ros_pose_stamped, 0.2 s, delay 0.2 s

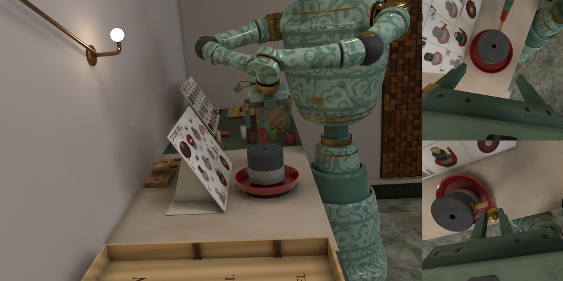R 365 -102 203, 0 0 -100, -83 -56 0, 25. L 528 42 270, -30 -29 -91, -70 71 1, 110. Base. Camera 1510 770 603, -67 -68 -30, -68 72 -10
right_pose: {position: {x: 0.3646, y: -0.1024, z: 0.2033}, orientation: {x: 0.884, y: -0.468, z: -0.002, w: 0.000}}
right_gripper: {position: 0.0246}
left_pose: {position: {x: 0.5284, y: 0.0421, z: 0.2704}, orientation: {x: 0.371, y: -0.904, z: 0.078, w: 0.196}}
left_gripper: {position: 0.1100}
base: {forward: 0.0000, left: 0.0000, turn_left: 0.000}

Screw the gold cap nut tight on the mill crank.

right_pose: {position: {x: 0.3641, y: -0.1015, z: 0.2041}, orientation: {x: 0.864, y: -0.503, z: -0.002, w: 0.003}}
right_gripper: {position: 0.0186}
left_pose: {position: {x: 0.5281, y: 0.0419, z: 0.2706}, orientation: {x: 0.371, y: -0.904, z: 0.078, w: 0.196}}
base: {forward: 0.0001, left: 0.0001, turn_left: 0.000}
